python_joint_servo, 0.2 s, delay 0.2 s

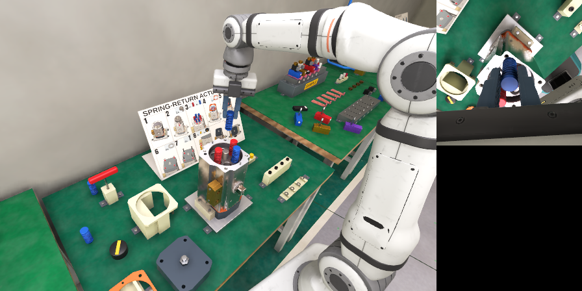R joints -2 7 97 0 76 37, 516 19 1078, 0 0 -100, -57 -82 0, 21. Torso joints 393. Base. Camera 59 390 1451, 61 -46 -65, -54 -84 8
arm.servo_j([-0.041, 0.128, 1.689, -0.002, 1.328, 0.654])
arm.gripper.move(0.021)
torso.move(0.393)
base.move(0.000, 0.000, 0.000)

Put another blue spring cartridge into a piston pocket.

arm.servo_j([-0.181, 0.077, 1.730, 0.004, 1.340, 0.792])
arm.gripper.move(0.011)
